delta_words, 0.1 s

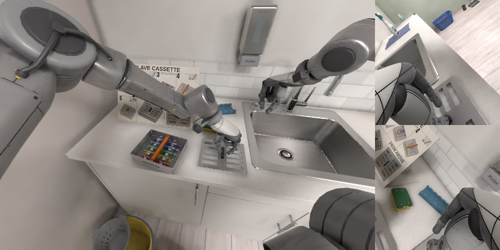R 278 281 418, 0 100 0, -31 0 95, 3, tips 16 37 134, 17 65 135, 7 47 80, -11 44 71. L 143 433 345, 0 100 0, -98 0 20, 8, tips 16 -33 134, 17 -68 135, 7 -47 80, -11 -44 71. Base. Head -18 41. Camera 492, 0 65 76, 100 0 0

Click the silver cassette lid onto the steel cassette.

R right 0 close 1t500501500i500500500m500500500r500500499 L left 1 down 4 tipaway 0 close 1t500500500i500500500m500501499r500500500 B500500500 E500500
